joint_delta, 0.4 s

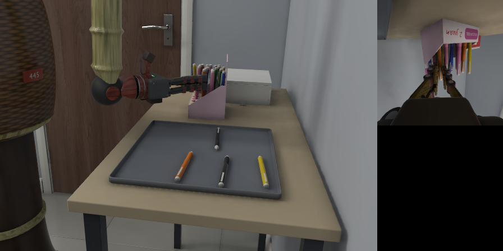R joints -14 42 82 58 139 90 -1, 523 308 112, 58 81 -3, -81 58 1, 9. Torso joints 420. Base. Camera 893 -656 347, -36 87 -34, 92 39 2

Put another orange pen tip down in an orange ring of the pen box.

R500498500501500499500515 B500500500
